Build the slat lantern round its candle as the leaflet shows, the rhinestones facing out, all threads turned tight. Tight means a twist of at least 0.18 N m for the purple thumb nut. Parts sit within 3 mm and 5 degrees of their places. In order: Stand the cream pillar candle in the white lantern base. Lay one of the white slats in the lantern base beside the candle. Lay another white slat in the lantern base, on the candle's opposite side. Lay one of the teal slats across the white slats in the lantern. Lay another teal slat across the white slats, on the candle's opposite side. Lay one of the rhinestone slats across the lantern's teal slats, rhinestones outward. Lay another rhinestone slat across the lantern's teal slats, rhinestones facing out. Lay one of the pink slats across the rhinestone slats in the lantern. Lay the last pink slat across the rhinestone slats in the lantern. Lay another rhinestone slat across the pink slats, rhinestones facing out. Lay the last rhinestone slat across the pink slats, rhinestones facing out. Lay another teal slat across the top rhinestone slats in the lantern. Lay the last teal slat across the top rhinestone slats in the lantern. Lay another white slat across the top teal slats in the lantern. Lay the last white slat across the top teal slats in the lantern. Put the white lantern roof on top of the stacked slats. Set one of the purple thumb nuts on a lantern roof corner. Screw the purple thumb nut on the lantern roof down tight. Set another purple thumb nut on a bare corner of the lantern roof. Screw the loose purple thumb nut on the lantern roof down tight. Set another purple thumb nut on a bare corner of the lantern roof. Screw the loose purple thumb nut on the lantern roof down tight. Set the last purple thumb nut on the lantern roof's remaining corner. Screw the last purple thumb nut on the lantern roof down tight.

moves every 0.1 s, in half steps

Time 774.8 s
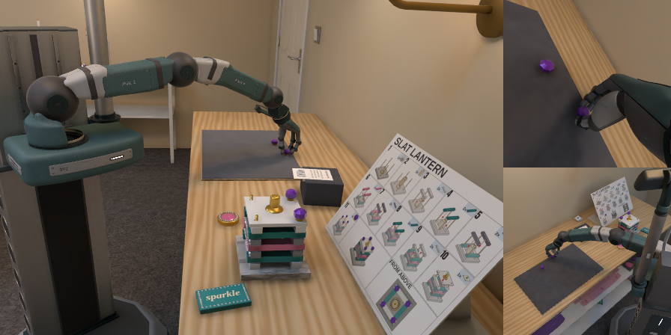C523 R539629601494600496583507556021t515528625i521564626m504564626e451549536

Rt501507498i500495499m500499499
Rt501514497i499491498m500499499
Rt501513497i499493498
Rt501512497i499492498m500497499
Rt501512496i500491497m500496498
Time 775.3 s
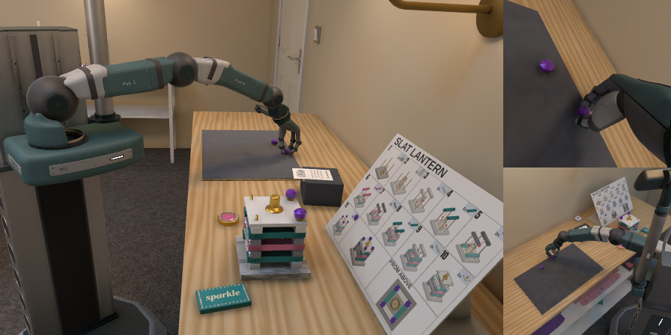C523 R539630601494600496583507556019t515530625i521563626m504565625e451549536

hold
Rt501513496
R500494500i499491497
R500468500
R499436498t502514496
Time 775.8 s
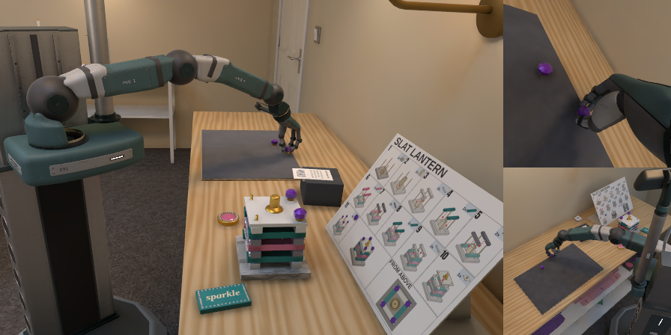C523 R539625601494600496583507556018t514530624i521563626m504564625e450547536

R499406498m501495499
R499386498i499490497
R501374494t502515496
R506372484500502500500m500495498
R518398446500508500500
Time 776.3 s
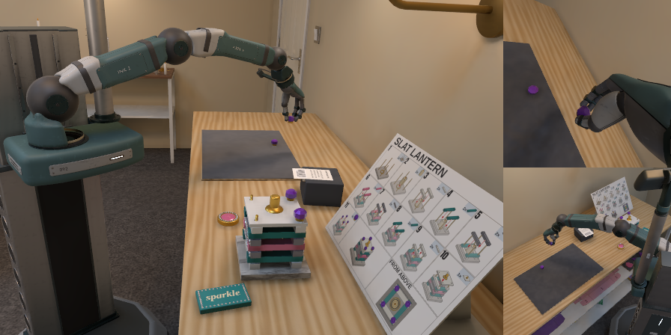C523 R540594598495600497583506555018t515530624i521563626m504564625e447532533

R529436403500514500500t502516496i500489497
R533470378500518500500
R534490368500520500500t502517495i499489496
R529498364500522500500
R525500362500522500500
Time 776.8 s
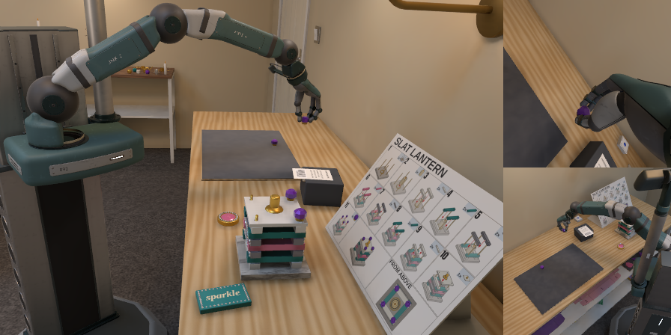C523 R548588565494600498592506539018t515531625i521563625m504564625e447517519

R519500358500522500500
R514500358498522501500
R508498359498522501500
R502498358500522500500
R494500357500522500500
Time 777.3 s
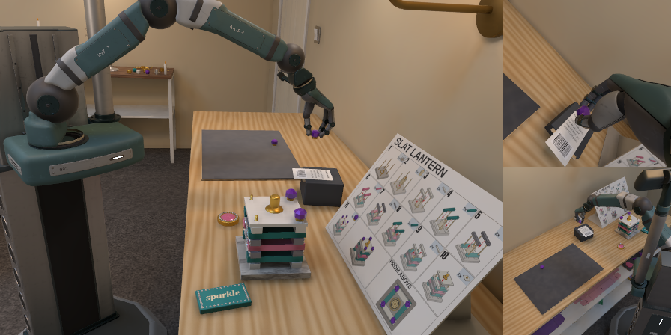C523 R551588528494600500598506519018t515531625i521563625m504564625e444507503

R490500358500522500500
R482500358500522500500
R475500358500522500500
R469498360500522500500
R464498363500524500500
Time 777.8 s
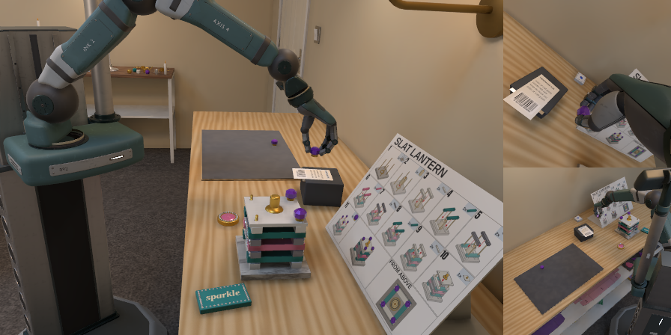C523 R544588491495600501600506497018t515531625i521563625m504564625e438499489

R457500364500524500500
R451500366498524501500
R443500369498524501500
R437500370500524500500
R431500375500526500500
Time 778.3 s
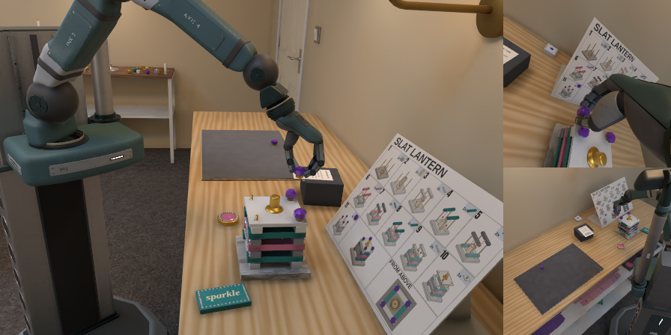C523 R530588457495600503597505474018t515531625i521563625m504564625e429493478

R424500380500524500500
R423500388498524501500
R425500399500522500500
R432504416500520500500
R441510431500516500500
